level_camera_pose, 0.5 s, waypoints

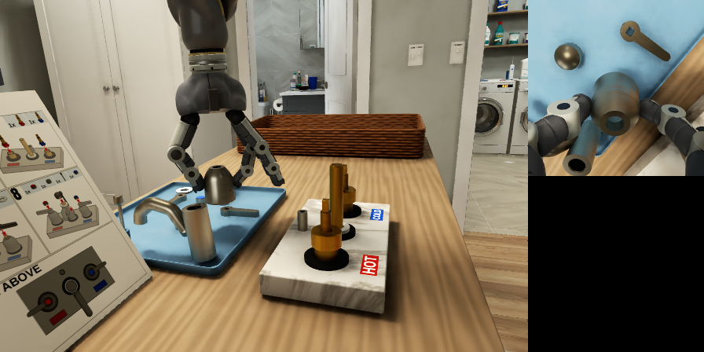R -88 175 611, 0 100 1, 98 0 21, 44, tips 0 -36 176, 30 100 175, 0 32 178, -30 98 175. Base. Camera 1117, -1 28 96, 100 5 0
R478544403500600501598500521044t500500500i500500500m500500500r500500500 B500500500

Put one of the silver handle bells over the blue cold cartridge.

R502528401500600501598500521030t500512497m500482495
